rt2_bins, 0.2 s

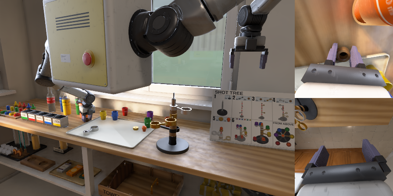R 398 -365 1238, 0 0 -100, 34 -94 0, 94. L 389 631 821, 4 25 -97, 99 -15 0, 35. Base. Camera -432 -508 1294, 78 58 -23, 59 -81 0

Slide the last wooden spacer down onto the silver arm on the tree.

0 128 128 128 128 128 128 0 127 124 148 128 128 128 164 128 128 128
